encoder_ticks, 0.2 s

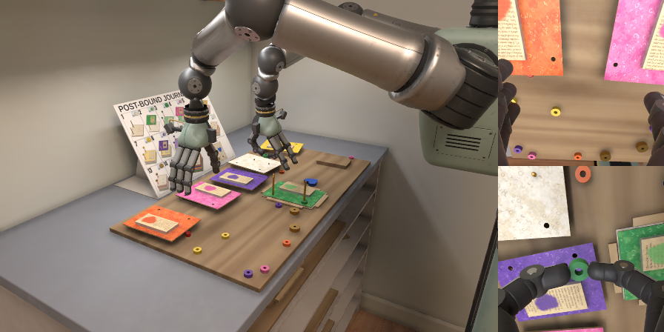R joints 109 4 -121 81 -72 19 -9, 576 -57 954, 3 -15 -99, -99 13 -5, 14, tips 0 -18 128, 23 91 139, 0 13 131, -23 91 138. L joints 116 30 -129 85 -67 24 -129, 606 249 991, 0 0 -100, -3 -100 0, 123, tips 0 71 145, 23 -69 147, 0 -69 147, -23 -69 147. Torso joints 749. Base. Camera 49 948 1373, 47 -80 -37, -86 -51 1
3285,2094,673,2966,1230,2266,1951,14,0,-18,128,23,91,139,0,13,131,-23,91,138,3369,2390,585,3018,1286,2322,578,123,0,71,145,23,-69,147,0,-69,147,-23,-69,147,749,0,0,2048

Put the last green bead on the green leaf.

3288,2067,678,2965,1223,2287,2075,0,0,-16,127,23,90,139,0,10,129,-23,91,138,3369,2390,585,3018,1286,2322,578,122,0,71,145,23,-69,147,0,-69,147,-23,-69,147,749,0,0,2048
